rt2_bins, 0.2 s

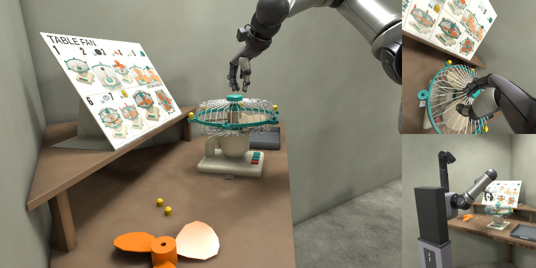R 455 -152 1028, 0 1 -100, 73 -68 0, 25, tips 13 21 104, 20 58 105, 6 58 105, -9 34 55. Base. Camera 349 541 1096, 30 -92 -27, -95 -30 -4

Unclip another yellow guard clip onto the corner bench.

0 109 95 127 127 128 114 177 128 128 128 128 128 128 128 128 128 128 128 128 128 128 128
